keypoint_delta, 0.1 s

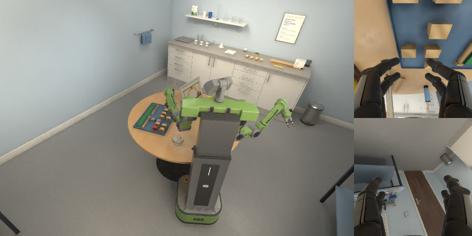R 1053 990 1355, 67 71 21, 7 -34 94, 126, tips 18 -74 147, 18 74 147, -18 74 147, -18 -74 147. L 3 1217 1796, 13 92 38, -95 0 32, 56, tips 18 36 147, 18 -36 147, -18 -36 147, -18 36 147. Base. Camera 1332, 3 61 79, 100 -6 0

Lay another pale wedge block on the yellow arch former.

R499499500t500500500i500500500m500500500r500500500 L484506502492506489500506486t500500500i500500500m500500500r500501500 B500500500
